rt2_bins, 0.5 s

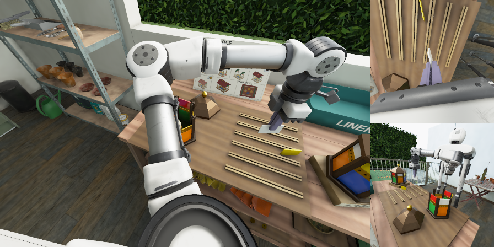R 606 -211 210, 0 -1 -100, -99 -17 0, 2. Base. Camera 247 14 577, 65 12 -75, 18 -98 0

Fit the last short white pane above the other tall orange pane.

0 129 218 140 128 127 170 254 128 128 128
